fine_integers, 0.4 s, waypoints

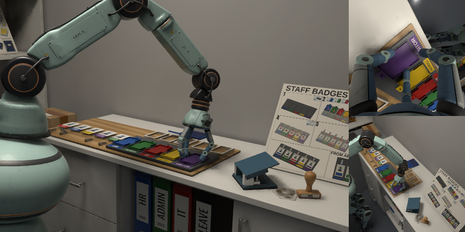R 353 -329 46, -30 0 -95, -41 91 13, 60, tips 0 -38 146, 33 19 147, -33 18 147. Base. Camera -708 -1054 477, 78 58 -23, 60 -80 2
35277,-32874,4583,6190,-27711,-933,6011,0,-3821,14631,3309,1902,14658,-3304,1833,14669,0,0,0

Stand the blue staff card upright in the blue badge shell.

35183,-32846,6511,6181,-27706,-918,6148,0,-3843,14634,3324,1892,14629,-3370,1937,14619,-14,23,0
